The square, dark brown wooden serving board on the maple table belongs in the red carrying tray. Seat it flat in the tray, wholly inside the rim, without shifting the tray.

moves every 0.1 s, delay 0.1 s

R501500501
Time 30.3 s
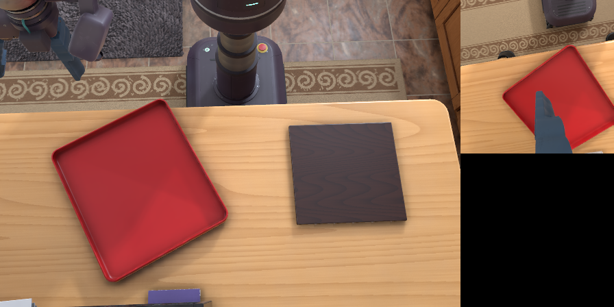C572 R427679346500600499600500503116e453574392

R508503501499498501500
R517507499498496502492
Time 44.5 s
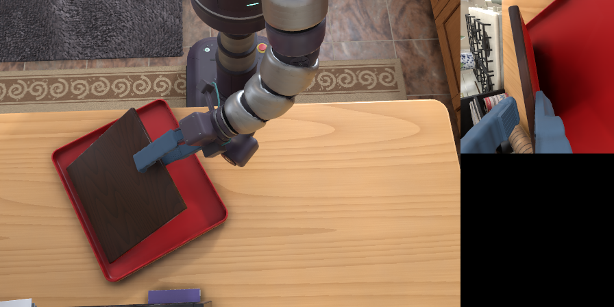C572 R455720313419554475548584526030e521624353

R508515505501500498509
R511520507501500498500
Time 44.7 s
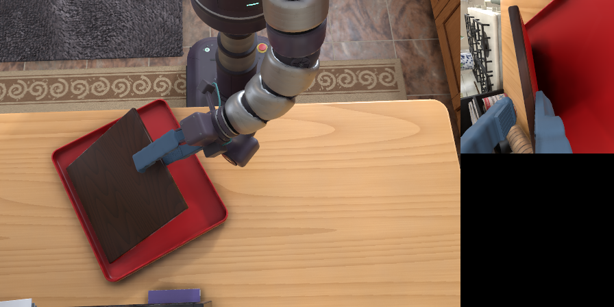C572 R456723314420554476548583527035e521626353

R512523508502500497509
R512524508502500497500
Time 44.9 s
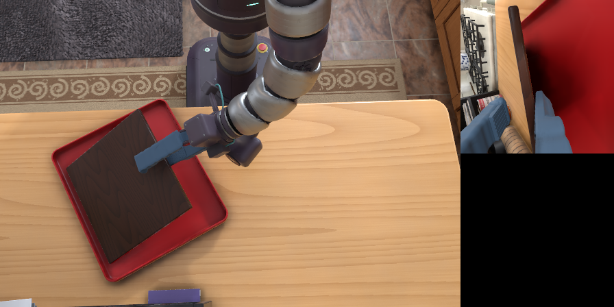C572 R458727316420556476550583527044e523629352

R512524508502500496508
R513524508502499496500
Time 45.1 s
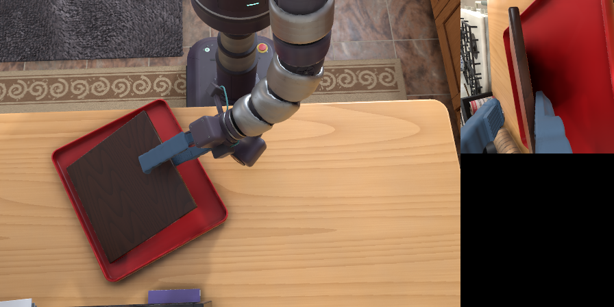C572 R461733317421558477551581528052e525633352

R512522508502499496503
R510520507502500497500
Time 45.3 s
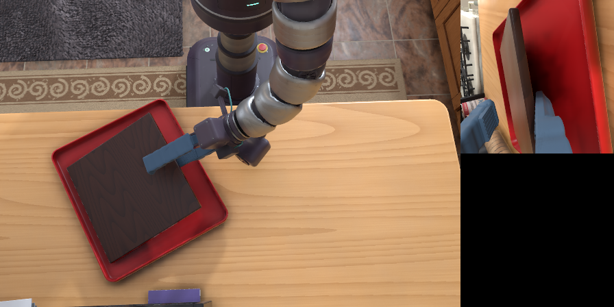C572 R463738318423560478553579530059e526635351

R508515506501500497500
R505510504
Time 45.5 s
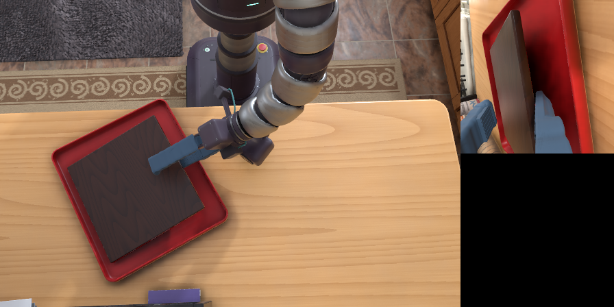C572 R466742320424562479555578531060e527638351

R503506503
R501503501501500499500
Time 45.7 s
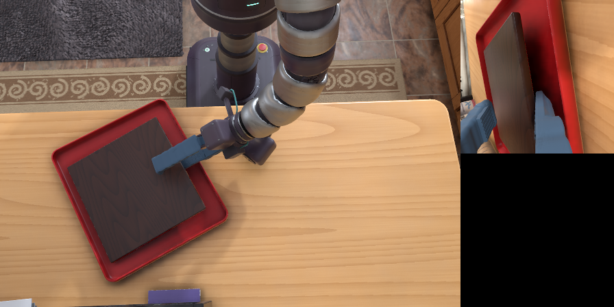C572 R466744320425562478555577530060e528639351

hold
hold
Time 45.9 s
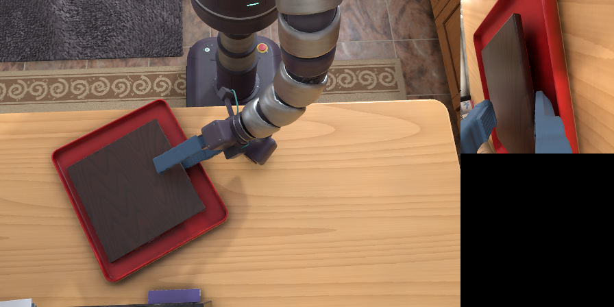C572 R467744320425563479556577531060e527638351

hold
R504500503501500497500
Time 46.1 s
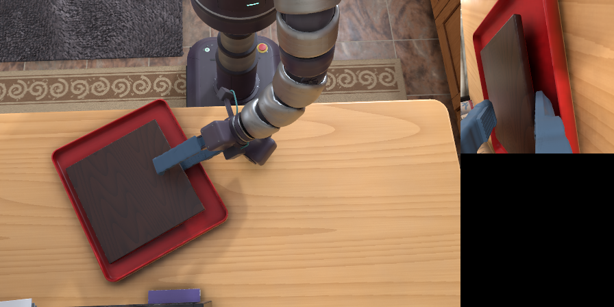C572 R467744320425563479556577531060e527638351

R507501505503500494500
R508501506505500491500
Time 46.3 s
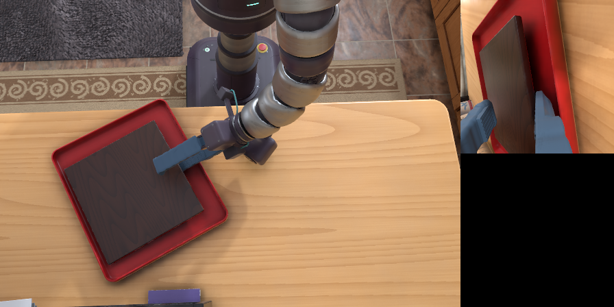C572 R468744321427566480558575532060e526636351

R508501506507500488500
R506501505508500485500
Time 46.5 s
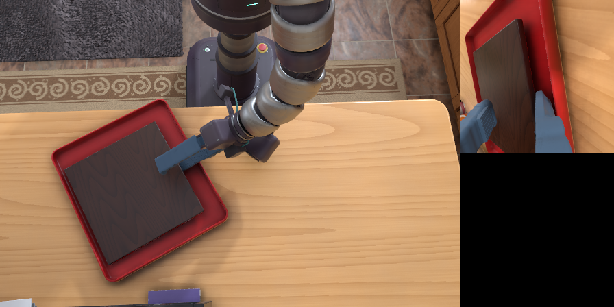C572 R470744322432571482563569535060e521631352

R504501504509500484500
R505497503507500486500
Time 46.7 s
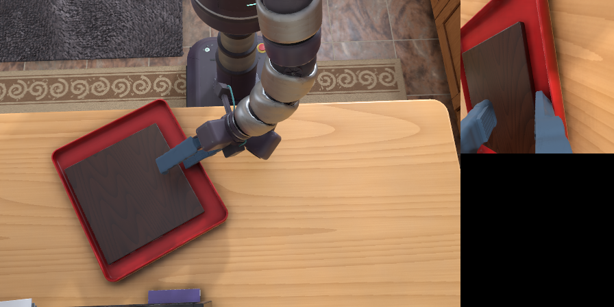C572 R471744323441579487571559539060e512626352

R505491504505500490500
R505480505
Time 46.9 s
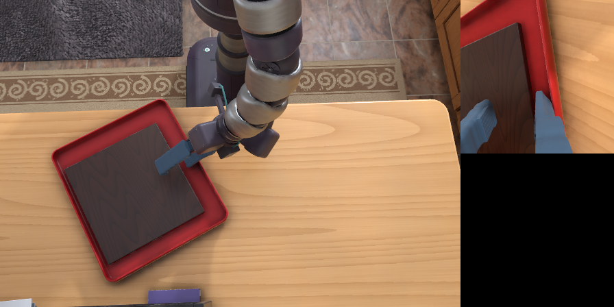C572 R472743323449585491576550542060e506622354

R506470504501501498500
R507459504
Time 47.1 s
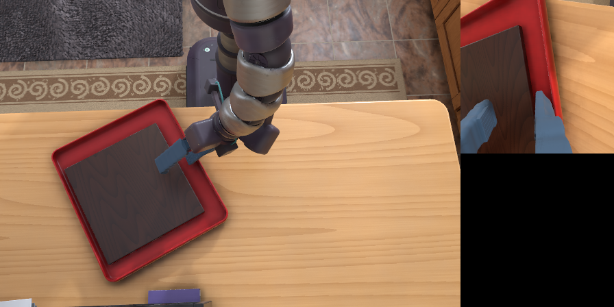C572 R473738324451587492577548543060e504616357

R506453504
R504456504
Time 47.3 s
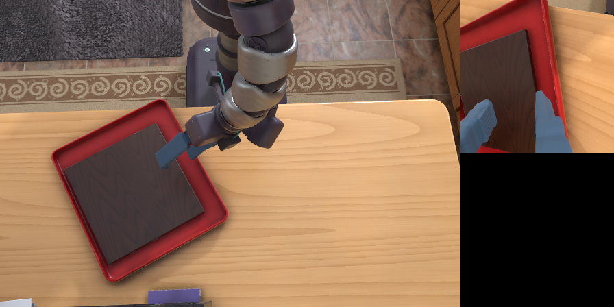C572 R475728324452587492578547543060e503608361

R504466503
R502481502
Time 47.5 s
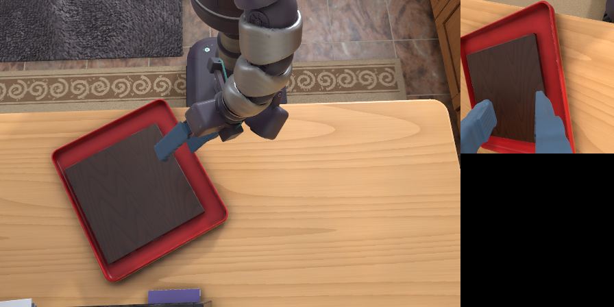C572 R476719325452587492578546543060e502602364

R500495501
hold
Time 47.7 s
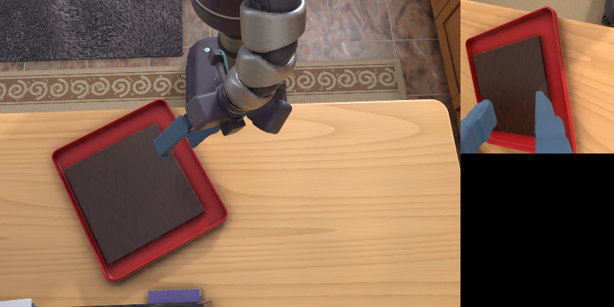C572 R476716325452587493578546543060e502602365

R500500501500500501500
hold
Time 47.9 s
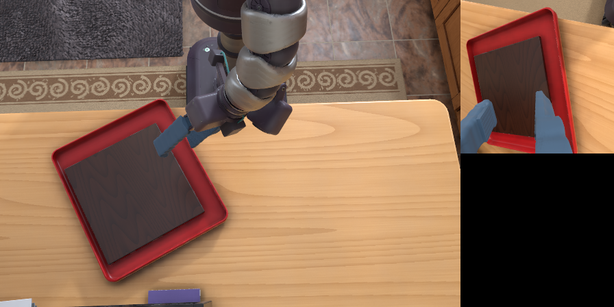C572 R476716325451587493578546543060e502602364

hold
hold
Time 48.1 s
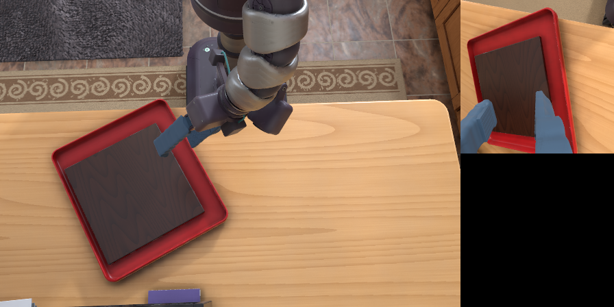C572 R476716326451587493577547543060e503602364

hold
hold
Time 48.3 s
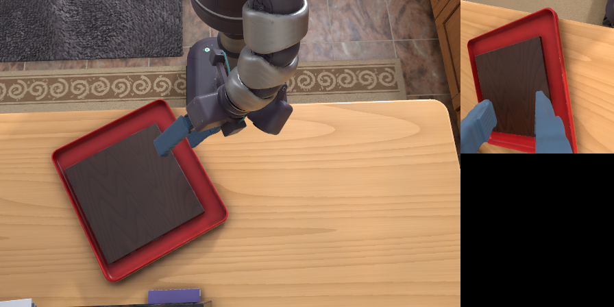C572 R476716325451587493577547543060e503602364

hold
hold
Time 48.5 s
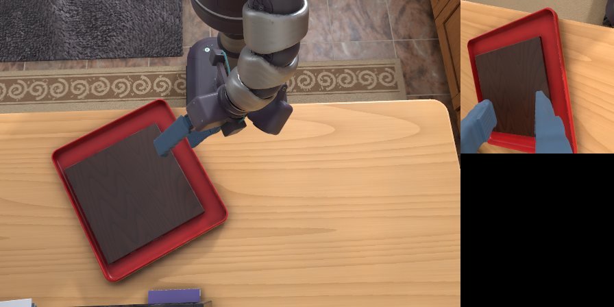C572 R476716325451587493577547543060e503602364

hold
hold
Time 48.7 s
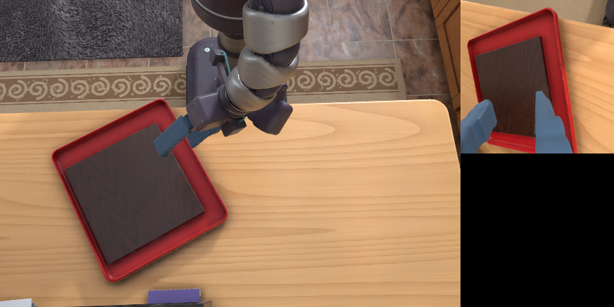C572 R476716325451587493577547543060e503602364

done
